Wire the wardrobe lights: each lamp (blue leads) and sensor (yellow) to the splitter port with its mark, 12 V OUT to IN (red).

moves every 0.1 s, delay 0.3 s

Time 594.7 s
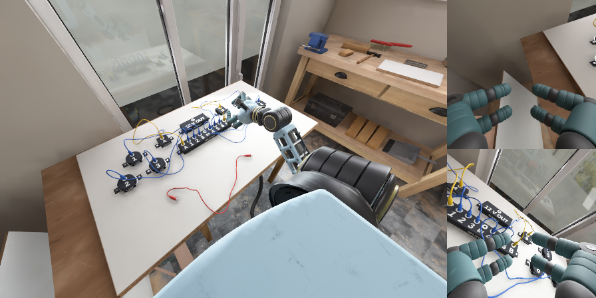C552 R512604376441540570536435567025t519479609i519521609m481521609r481479609e582613279 L362606245449562560585523548026t519521609i519479609m481479609r481521609e427601152 E460552

R502510490478500482500t500501500i500499500m500499500r500501500
R503509486478500481500t500503498i500495497m500495497r500505497
R503509482478500481500t500500501i500501501m500501501r500499501
R505509477477500481500e501475540
R506509474477500482500r500498502e501474536
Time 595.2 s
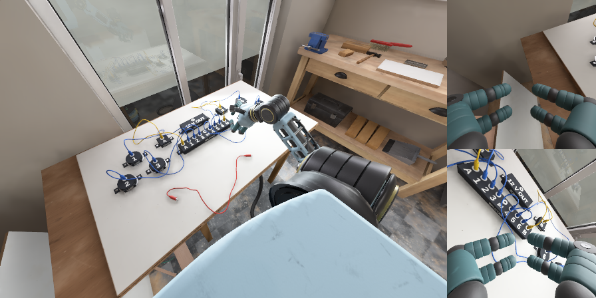C552 R513611371455572553512446583014t519484608i519515608m481515608r481485608e586606296 L362606245449562560585523548026t519521609i519479609m481479609r481521609e427601152 E460552

R508509472477500482500e504468534
R508510473478499482500e506461534
R508514476477500482500e505455534
R509520480478500483500e502457530
R511535482484501487500e506464517
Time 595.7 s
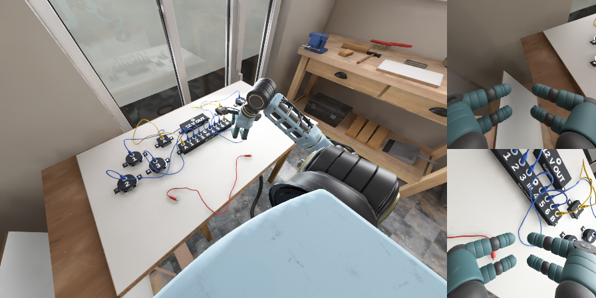C552 R516615361477593528501472596014t519485609i519515609m481515609r481485609e587597309 L362606245449562560585523548026t519521609i519479609m481479609r481521609e427601152 E460552

R512548482491500493500e510480502
R510547484496500498500e511494493
R507537487
R504521492
R501509496
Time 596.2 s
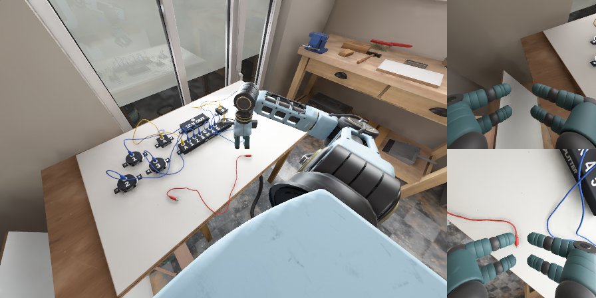C552 R521630350501600501498499600014t519484609i519515609m481516609r481485609e591580318 L362606245449562560585523548026t519521609i519479609m481479609r481521609e428601152 E460552

hold
hold
hold
hold
hold
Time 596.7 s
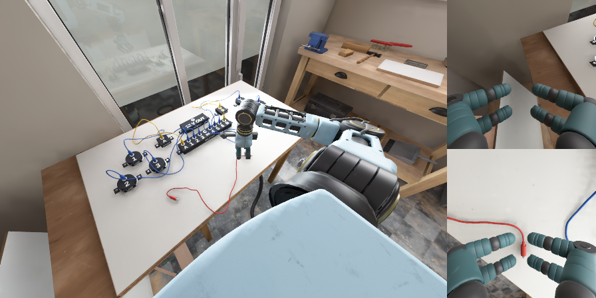C552 R522638348500600500498500600014t519484609i519515609m481516609r481485609e591581316 L362606245449562560585523548026t519521609i519479609m481479609r481521609e427601152 E460552

R501506501t500501499i500498499m500498499r500502499
R501512502500499500500t500506496i500491494m500491494r500509494
R501516501t500502499i500497498m500497498r500503498
R501517501t500506496i500490494m500491494r500510494
R501517499t500500501i500499501m500499501r500501501
R500516499t500505498i500493497m500493497r500507497
R500513499t500499502i500501503m500501503r500499503
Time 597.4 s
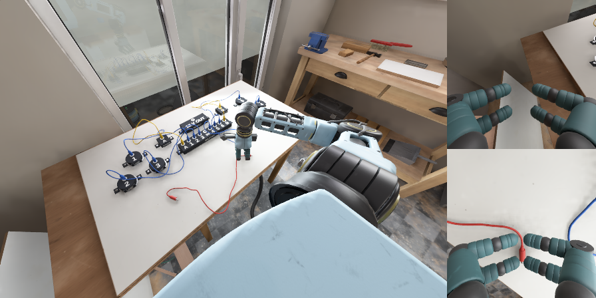C552 R522643349500600500497500600005t519488607i519510606m481510605r481490606e591583316 L362606245449562560585523548026t519521609i519479609m481479609r481521609e427601152 E460552

R500510499t500499503i500504504m500504504r500496504
R501508499
R501508499
Rt500499501i500502501
Rt500504502i500496501m500496501r500504501
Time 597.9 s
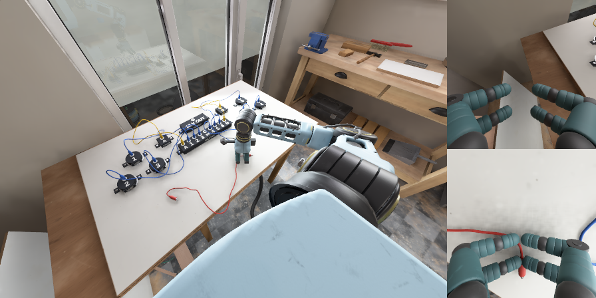C552 R522649349500600500497500600003t519490608i519509608m481510608r481490608e590585315 L362606245449562560585523548026t519521609i519479609m481479609r481521609e427601152 E460552

Rt500503502
Rt500499501i500496501m500496501r500504501
Ri500495500m500502500r500498500
Ri500495500m500502500r500498500
Ri500495500
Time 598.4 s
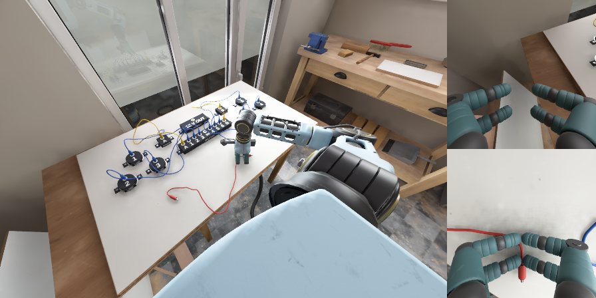C552 R522649349500600500497500600000t519492608i519507609m481509609r481492609e590586316 L362606245449562560585523548026t519521609i519479609m481479609r481521609e427601153 E460552

Ri500500501m500500501r500500501
Rt500504498i500494495m500493495r500508495
Rt500509494i500488488m500486489r500514489
R501502500t500512491i500484483m500482484r500518484
R501499501t500509494i500487487m500485488r500514488
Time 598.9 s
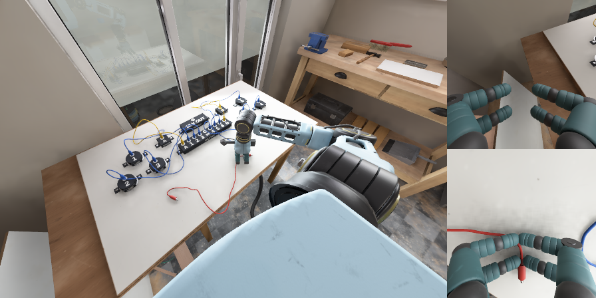C552 R522649349500600500497500600000t519490607i519503608m481509608r481492608e590586315 L362606245449562560585523548026t519521609i519479609m481479609r481521609e427601152 E460552

R501498501t500508495i500487488m500487490r500512490
R501497501t500508495r500513490
R501494500t500509494i500486487m500486488r500514488
R500490499i500486486
R500485498t500510493i500485486m500485487r500515487
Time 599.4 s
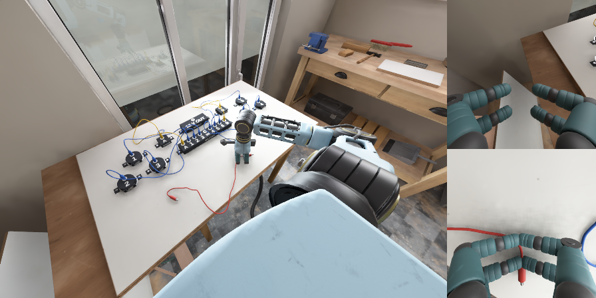C552 R522649349500600500497500600000t519492606i519502607m481506606r481494606e590585315 L362606245449562560585523548026t519521609i519479609m481479609r481521609e427601152 E460552

R500481499i500485485m500485486r500515486
R501478499t500511492i500484484m500484485r500516485
R501477500
R501483499
hold
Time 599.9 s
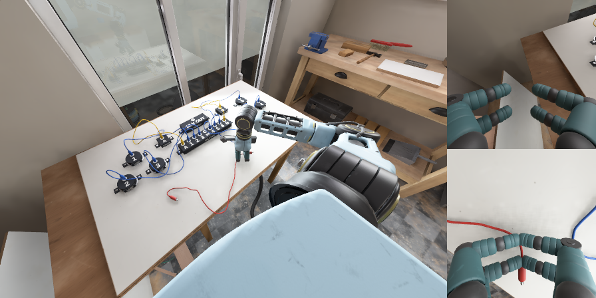C552 R522642349500600500497500600000t519493606i519502607m481506607r481494607e591582316 L362606245449562560585523548026t519521609i519479609m481479609r481521609e427601152 E460552

hold
hold
R498488502504503503500
R495475505508506508500
R491459508513510513500
R489451511516513517500
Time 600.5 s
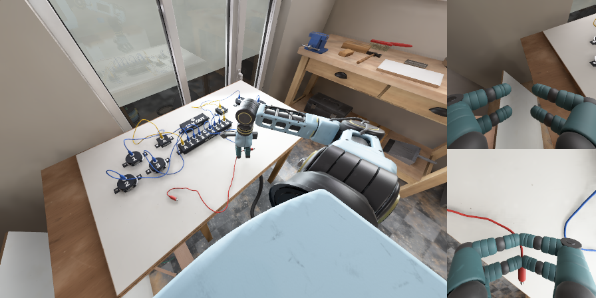C552 R522638349500600500497500600000t519493606i519502607m481506607r481495607e592580316 L362606245449562560585523548026t519521609i519479609m481479609r481521609e427601152 E460552

R482455518518516519500
R474466526518516521500
R464479533518516522500
R459486537517515523500
R456490538516514525500
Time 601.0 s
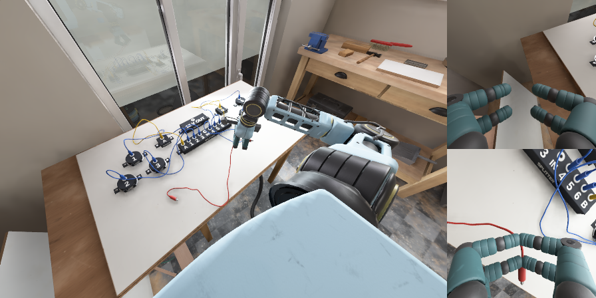C552 R517622354482596520514483597000t519493606i519502607m481506607r481495607e595581312 L362606245449562560585523548026t519521609i519479609m481479609r481521609e427601152 E460552

R456491538516513526500
R456491538515512527500
R457491537515510528500
R457492536514509529500
R458492536514509529500
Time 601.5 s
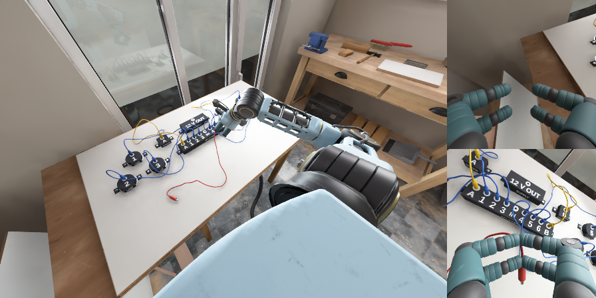C552 R497614372458575551547470583000t519493606i519502607m481506607r481495607e587591314 L362606245449562560585523548026t519521609i519479609m481479609r481521609e427601152 E460552

R458493536513508529500
R458493536513507530500
R458494535513505530500
R458497534512504529500
R462513531510503524500
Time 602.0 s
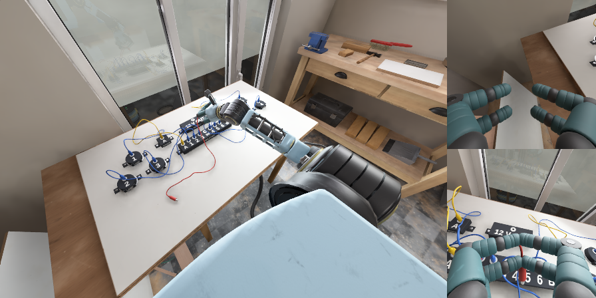C552 R480610388442545568568480571000t519493606i519502607m481506607r481495607e574605310 L362606245449562560585523548026t519521609i519479609m481479609r481521609e427601152 E460552

R467530527508502518500
R476537519505500510500
R485533511
R493521504
hold
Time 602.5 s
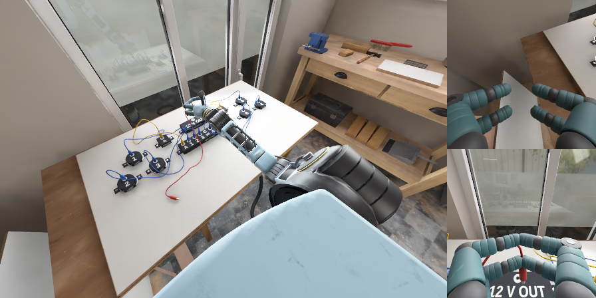C552 R463612404436510576577498564000t519493606i519502607m481506607r481495607e550615306 L362606245449562560585523548026t519521609i519479609m481479609r481521609e428601152 E460552

hold
hold
hold
R498501499
R497502499
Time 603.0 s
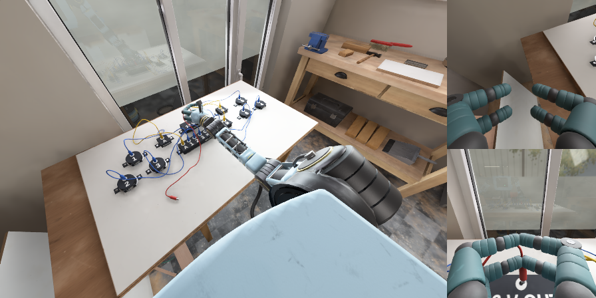C552 R459621407435505576576500565000t519493606i519502607m481506607r481495607e544615306 L362606245449562560585523548026t519521609i519479609m481479609r481521609e428601152 E460552

R496504500
R498505501
R499505501
R499505501m500483484
R499505502
R500505502
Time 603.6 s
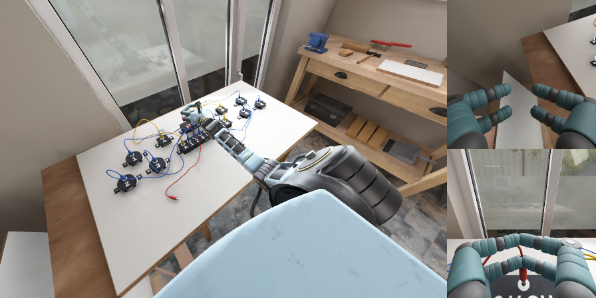C552 R457623407435506576576499565000t519493606i519502607m481506608r481495607e542615306 L362606245449562560585523548026t519521609i519479609m481479609r481521609e428601152 E460552

R500504501i500483483
R501505500
R502504499
R504503498m500483483
R505502496r500516484
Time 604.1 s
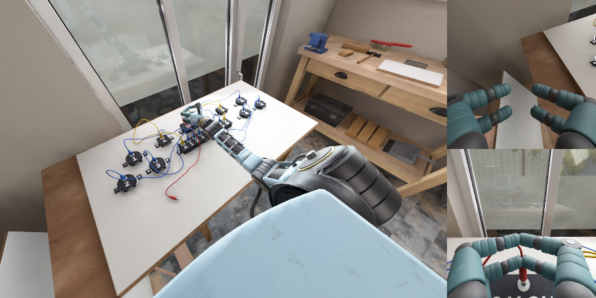C552 R457625408435505576576499565000t519493606i519502607m481506608r481495607e541615307 L362606245449562560585523548026t519521609i519479609m481479609r481521609e428601152 E460552

R506502495
R507502495
R507502495
R506503496
R505503497
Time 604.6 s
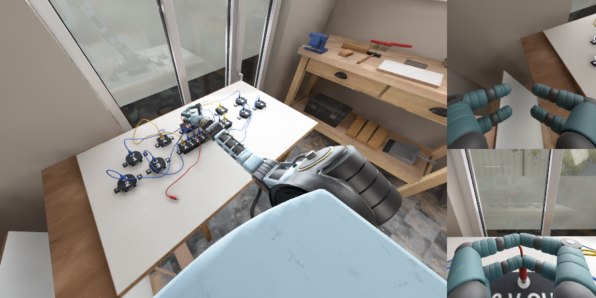C552 R458625407435505576576499565000t519493606i519502607m481506608r481495608e542616306 L362606245449562560585523548026t519521609i519479609m481479609r481521609e428601152 E460552

hold
hold
R503503499
hold
hold
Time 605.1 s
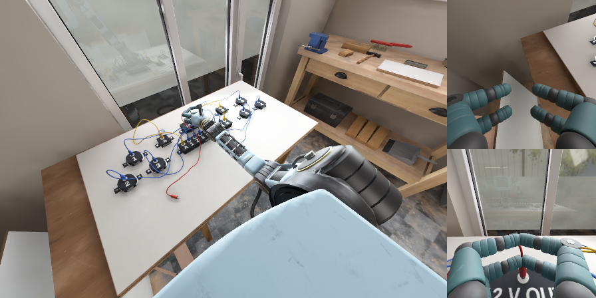C552 R459625406435505576576499565000t519493606i519502607m481506609r481494608e543616305 L362606245449562560585523548026t519521609i519479609m481479609r481521609e428601152 E460552

R503503500
hold
R503504500r500517483
R503505500
R503508499
R503511499
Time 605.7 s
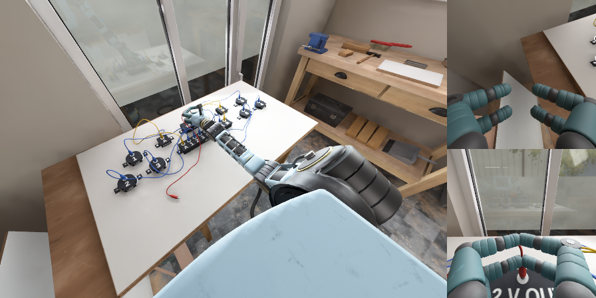C552 R459625406435505576576500565000t519493606i519502607m481506609r481494608e543616306 L362606245449562560585523548026t519521609i519479609m481479609r481521609e428601152 E460552

R503513499t500511492
R503514499
R503514499
hold
R503512500
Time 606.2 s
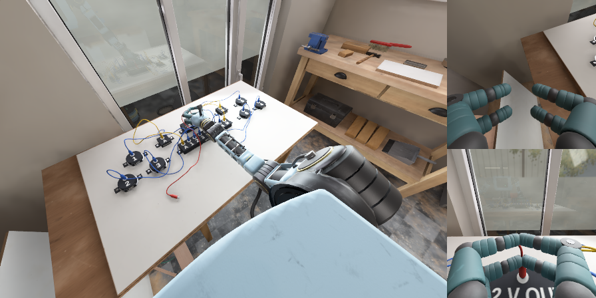C552 R458626407435504576576499565000t519493606i519502607m481506609r481495608e542616307 L362606245449562560585523548026t519521609i519479609m481479609r481521609e428601153 E460552

hold
hold
R503504500
R503500500i500483483
R503498500t500507495i500489489m500488487r500512488
Rt500499500i500502498m500499496r500500497
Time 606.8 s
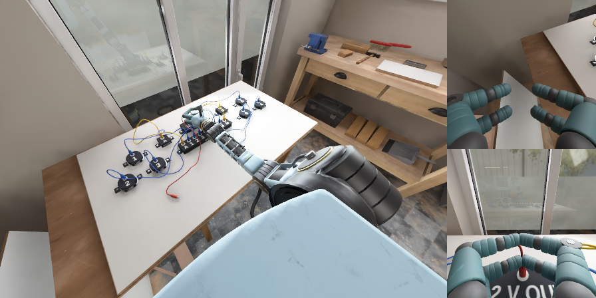C552 R458627407435504576576500565000t519493606i519502608m481506609r481494608e542616307 L362606245449562560585523548026t519521609i519479609m481479609r481521609e427601153 E460552

Rt500493502i500512501m500508500r500492500
Rt500493502i500512501m500509500r500490501
Rt500494502m500509502r500490502
Ri500505501m500504501r500495501
Rr500499501
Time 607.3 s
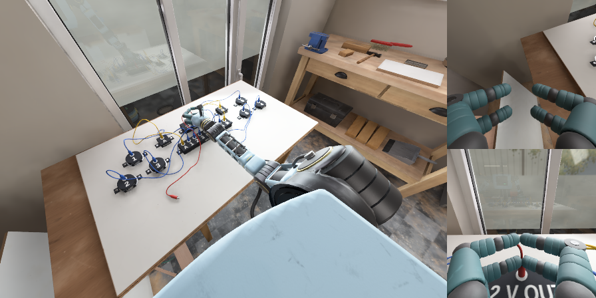C552 R459626406436506576576500565003t519489607i519508608m481509608r481491607e543616305 L362606245449562560585523548026t519521609i519479609m481479609r481521609e428601152 E460552

R501500499t500497500i500504500m500503500r500498500
R503499496
R506498493t500495500i500506500m500506500r500495500
R512496487m500504500
R516495482i500503500
R518493479500500501500
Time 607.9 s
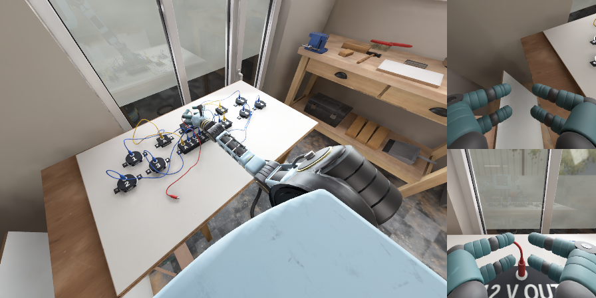C552 R459626406436506576576499565019t519483609i519517609m481517609r481483609e544617304 L362606245449562560585523548026t519521609i519479609m481479609r481521609e428601152 E460552

R517492480r500499500
R512493486
hold
hold
hold
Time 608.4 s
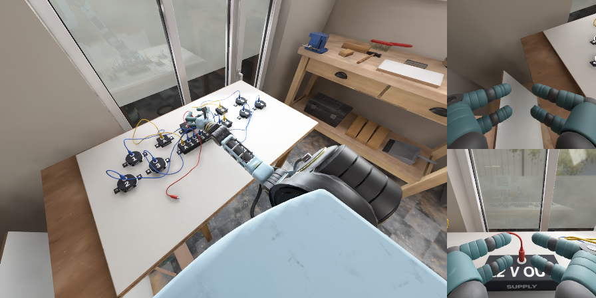C552 R465624399436505576576500565025t519479609i519521609m481521609r481479609e550619298 L362606245449562560585523548026t519521609i519479609m481479609r481521609e428601151 E460552

R501500498
hold
hold
R502488498498500494500e509495508
R502476495495500488500
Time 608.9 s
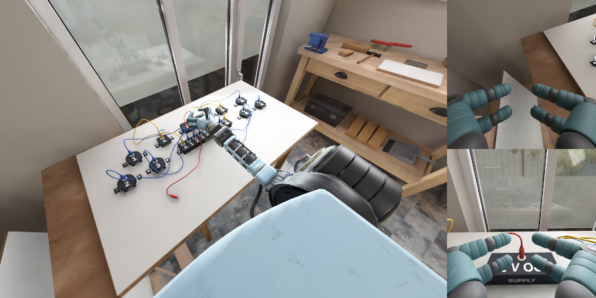C552 R467623397435505576576500565025t519479609i519521609m481521609r481479609e552620297 L362606245449562560585523548026t519521609i519479609m481479609r481521609e428601152 E460552

R502466487492499480500
R499466475490497475500
R494477460489495472500
R489491447488494471500t500504500i500496500m500496500r500504500e503487522
R487500439487493471500t500504498i500494497m500494497r500506497e493490519
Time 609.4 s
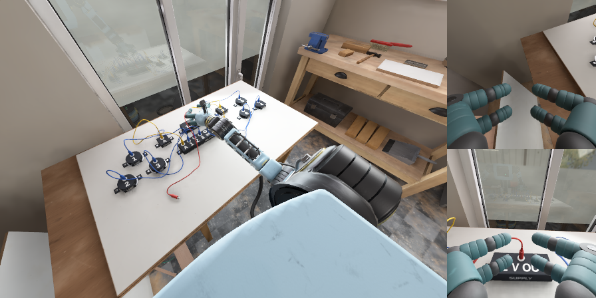C552 R467615394437521575575492565025t519479609i519521609m481521609r481479609e556617301 L362606245449562560585523548026t519521609i519479609m481479609r481521609e428601152 E460552

R487504437486492471500t500503500i500496500m500496500r500504500
R486505436485490472500t500504497i500493496m500493496r500507496
R486505436485489472500t500499501i500501501m500501501r500499501
R486504435484488473500t500503499i500495498m500495498r500505498
R487504435484487474500t500499502i500502502m500503502r500498502
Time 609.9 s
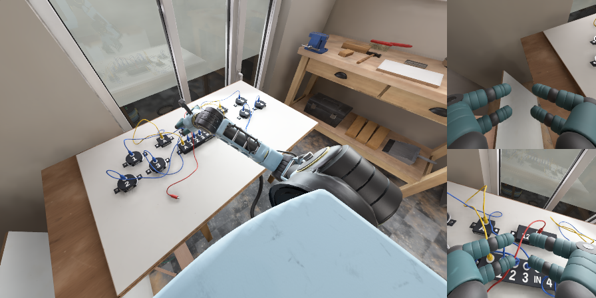C552 R462614367450562560559473576016t519484608i519516608m481515608r481484608e555612311 L362606245449562560585523548026t519521609i519479609m481479609r481521609e428601152 E460552

R488504434483486475500m500502502
R488505434482486475500i500503502e452491504
R486504433481485476500e459476519
R487504433480485477500e467460533
R490506434480485479500e470456532
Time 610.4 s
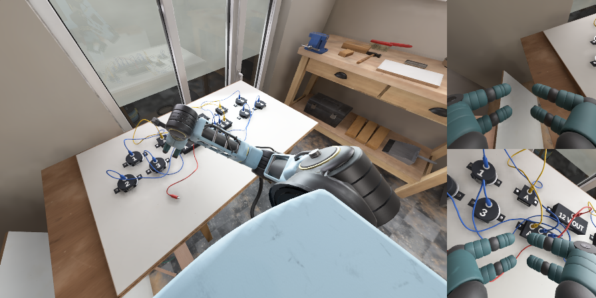C552 R457616341468587537535474590015t519484609i519515608m481516608r481485608e540610314 L362606245449562560585523548026t519521609i519479609m481479609r481521609e428601152 E460552

R493510437480486480500e470464520
R494525445484489486500e479477510
R495539456488493492500e489487505
R497543470e498493504
R499536481496499499500e501496503
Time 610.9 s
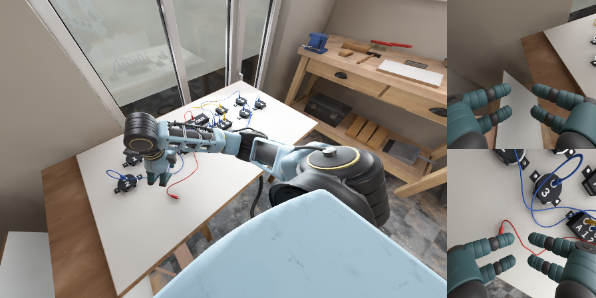C552 R453620311495600508507492599017t519483609i519517609m481516609r481484609e525596324 L362606245449562560585523548026t519521609i519479609m481479609r481521609e428601152 E460552

R500522491e501497503
hold
hold
hold
hold
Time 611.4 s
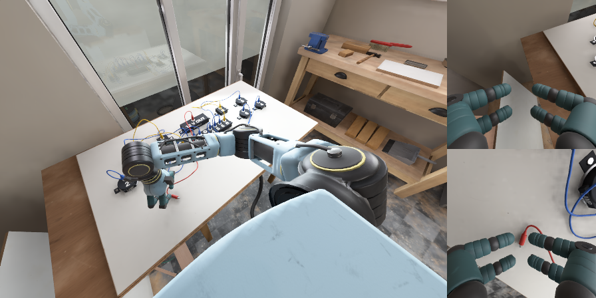C552 R452635300501600501503499600017t519483609i519517609m481516609r481484609e522593325 L362606245449562560585523548026t519521609i519479609m481479609r481521609e428601152 E460552

R498498502498506501500
R496496504496512501500i500499500m500499500r500501500
R492495506494520502500t500502498i500497498m500497498r500503498
R490498508493523502500t500501500i500499500m500499500r500501500
R491506507495517501500
R494512505r500499501
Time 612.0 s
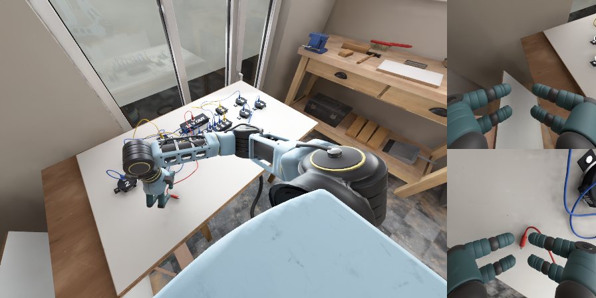C552 R450635301500600497512503599016t519483609i519516609m481516609r481484609e522593325 L362606245449562560585523548026t519521609i519479609m481479609r481521609e428601152 E460552

R497511502
hold
hold
hold
R502505501500501500500t500504500i500496500m500496500r500504500
